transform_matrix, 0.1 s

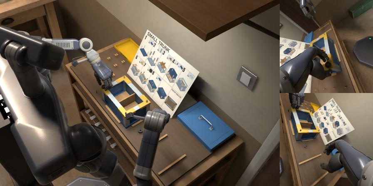R 412 -147 218, 0 0 -100, 77 63 0, 34, tips 15 22 124, 23 71 126, 7 72 125, -10 40 66, -21 39 59. L 388 260 140, 0 0 -100, -22 98 0, 34, tips 15 -22 124, 23 -71 125, 7 -72 125, -10 -40 66, -21 -39 59. Base. Camera -33 -646 1222, 38 53 -76, 81 -59 0
right matrix: -0.635 0.773 0.001 0.412 0.773 0.635 0.002 -0.147 0.001 0.002 -1.000 0.218; gripper: 0.034; thumb: 0.015 0.022 0.124; index: 0.023 0.071 0.126; middle: 0.007 0.072 0.125; ring: -0.010 0.040 0.066; little: -0.021 0.039 0.059
left matrix: -0.976 -0.217 -0.002 0.388 -0.217 0.976 0.000 0.260 0.002 0.000 -1.000 0.140; gripper: 0.034; thumb: 0.015 -0.022 0.124; index: 0.023 -0.071 0.125; middle: 0.007 -0.072 0.125; ring: -0.010 -0.040 0.066; little: -0.021 -0.039 0.059
base: 0.000 0.000 0.000

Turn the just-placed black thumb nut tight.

right matrix: -0.635 0.773 0.002 0.412 0.773 0.635 0.002 -0.147 0.000 0.003 -1.000 0.218; thumb: 0.015 0.022 0.125; ring: -0.010 0.040 0.065; little: -0.022 0.039 0.059
left matrix: -0.903 -0.430 0.002 0.387 -0.430 0.903 -0.002 0.260 0.000 -0.003 -1.000 0.140; thumb: 0.015 -0.023 0.124; ring: -0.010 -0.040 0.065
